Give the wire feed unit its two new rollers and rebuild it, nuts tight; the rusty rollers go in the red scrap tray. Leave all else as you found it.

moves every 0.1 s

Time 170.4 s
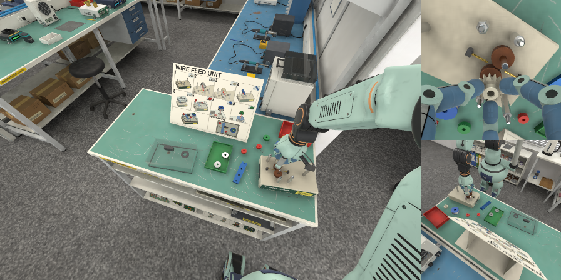C554 R571648330500600501402500518021t500483645i517510645m483509646e562522272

R501487500t500505498i491495496m509495495
R501493500
R500496500
Rm509496496
hold
hold
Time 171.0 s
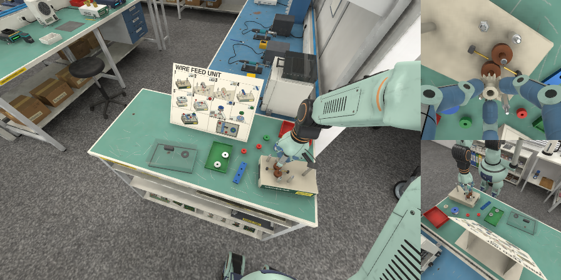C554 R571645330500600501402500518021t500482645i517509646m484509645e561520269

R496495498499502500500
R491490494499505500500
R481492488500509500500
R472498482500512501500
R465507478500514501500
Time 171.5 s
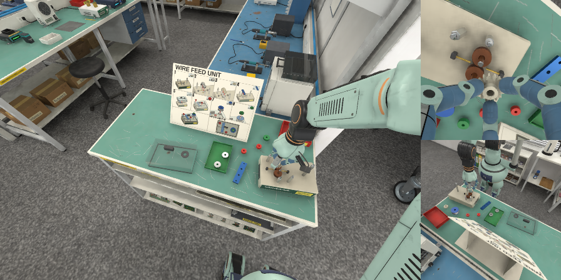C554 R563642325500600500405500531021t500482645i517509646m484509646e558517265

R463515477500515500500
R464522478500515500500
R467528480500515501500
R472536483499515501500
R479539486499514500500
